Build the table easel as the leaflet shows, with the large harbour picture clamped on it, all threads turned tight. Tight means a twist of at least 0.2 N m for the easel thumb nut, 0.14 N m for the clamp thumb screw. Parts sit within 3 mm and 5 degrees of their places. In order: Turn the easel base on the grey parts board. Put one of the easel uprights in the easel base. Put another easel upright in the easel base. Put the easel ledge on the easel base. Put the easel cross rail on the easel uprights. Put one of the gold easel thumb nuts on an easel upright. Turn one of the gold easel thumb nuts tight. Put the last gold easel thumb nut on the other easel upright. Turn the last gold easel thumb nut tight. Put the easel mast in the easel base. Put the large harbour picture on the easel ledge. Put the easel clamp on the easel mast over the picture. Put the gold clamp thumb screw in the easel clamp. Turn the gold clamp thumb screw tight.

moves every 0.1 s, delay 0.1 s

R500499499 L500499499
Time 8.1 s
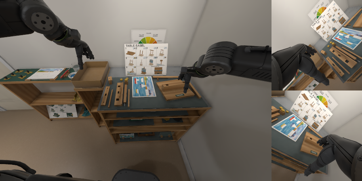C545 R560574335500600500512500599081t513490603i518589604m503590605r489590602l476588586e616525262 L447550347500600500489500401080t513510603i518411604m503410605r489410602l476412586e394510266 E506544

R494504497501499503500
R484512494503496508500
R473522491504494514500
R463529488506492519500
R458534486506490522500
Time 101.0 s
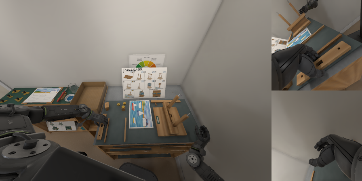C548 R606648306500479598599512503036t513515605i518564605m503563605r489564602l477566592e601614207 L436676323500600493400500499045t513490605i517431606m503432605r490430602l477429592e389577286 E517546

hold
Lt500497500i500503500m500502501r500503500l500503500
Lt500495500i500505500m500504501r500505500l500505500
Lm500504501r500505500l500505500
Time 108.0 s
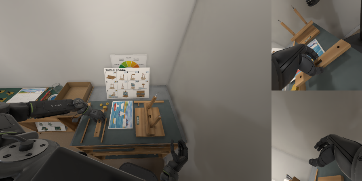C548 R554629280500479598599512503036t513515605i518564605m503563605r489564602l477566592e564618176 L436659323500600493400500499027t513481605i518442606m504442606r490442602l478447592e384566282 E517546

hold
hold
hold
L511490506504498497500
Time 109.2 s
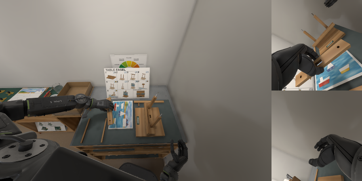C548 R554629281500479598599512503036t513515605i518564605m503563605r489564602l477566592e565618176 L459639339524594525405528487026t513481605i518442606m504442606r490442602l477446592e384564282 E517546

L544450529517486486500
L540447527516483488500
L538444526515481489500
L536442524512479491500
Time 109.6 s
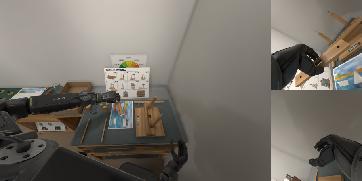C548 R554629281500479598599512503036t513515605i518564605m503563605r489564602l477566592e565618176 L472624348530584545413543478026t513481605i518442606m504442606r490442602l477446592e385564284 E517546

L535442521509478494500
L532450514503478499500
L529460505496479505500
L527476494489484511500
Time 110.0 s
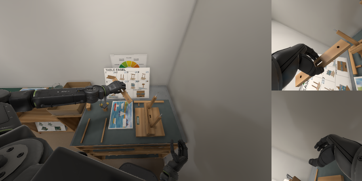C548 R554629281500479598599512503036t513515605i518564605m503563605r489564602l477566592e565618176 L482607355522580556422549461026t513481605i518442606m504442606r490442602l477446592e389560291 E517546

L526489486484491515500
L527499480481499516500
L529504477480504516500
L531505477481508515500
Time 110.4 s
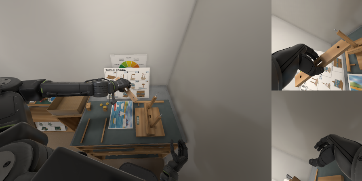C548 R554629280500479598599512503036t513515605i518564605m503563605r489564602l477566592e564618176 L489605350505591541419528449026t513481605i518442606m504442606r490442602l477446592e397556301 E517546

L533506478481511514500e535480532
L535505478482514513500
L538504479482516511500
L542503480482517510500
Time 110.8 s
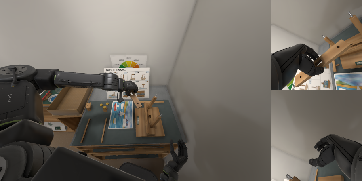C548 R554630280500479598599512503036t513515605i518564605m503563605r489564602l477566592e564618176 L499608343495597523410506457026t513481605i518442606m504442606r490442602l477446592e408551311 E517546

L546501481483518509500
L551499482483518508500
L555498483484519507500
L562496485485519507500e569495524
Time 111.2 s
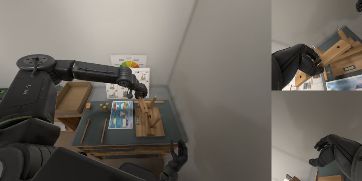C548 R554630280500479598599512503036t513515605i518564605m503563605r489564602l477566592e564618176 L513609337488599506404490475026t513481605i518442606m504442606r490442602l477446592e424547320 E517546

L568495486486518506500e574498520
L567495488488516505500e574502515
L562498490490513504500e566507509
L544506492493509502500
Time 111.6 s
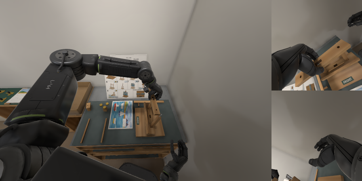C548 R554629280500479598599513502036t513515605i518564605m503563605r489564602l477566592e564618176 L533607333481598495402481495026t513481605i518442606m504442606r490442602l477446592e446547325 E517546

L526514495496505501500
L511515497
hold
hold
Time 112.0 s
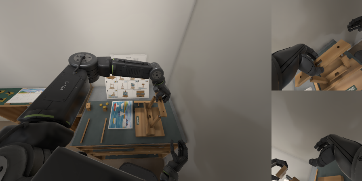C548 R554629280500479598599513503036t513515605i518564605m503563605r489564602l477566592e564618176 L540611332480598492402480501026t513481605i518442606m504442606r490442602l477446592e454550326 E517546

hold
hold
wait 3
L498500499
hold
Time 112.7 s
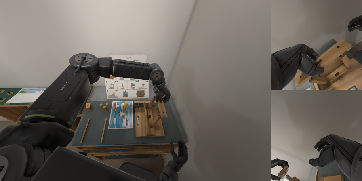C548 R554629280500479598599512503036t513515605i518564605m503563605r489564602l477566592e564618176 L540612332480598492402480500026t513481605i518442606m504442606r490442602l477446592e454551326 E517546

hold
hold
hold
L499502499499501500500
L498505500499502500500
